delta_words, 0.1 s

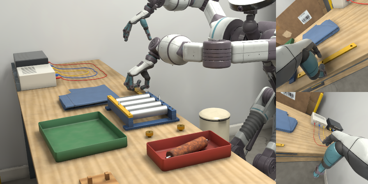R -16 339 2267, 0 100 0, -100 0 10, 119, tips 21 -14 152, 30 130 154, 6 130 155. L -25 561 1903, -1 100 -1, 94 1 34, 16, tips 24 -33 133, 26 -84 135, 8 -54 93. Base. Camera 575, -1 29 96, 100 4 0

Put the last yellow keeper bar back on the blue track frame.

R right 0t500500500 L right 1 down 13 close 7t500495500i500505500m500500500
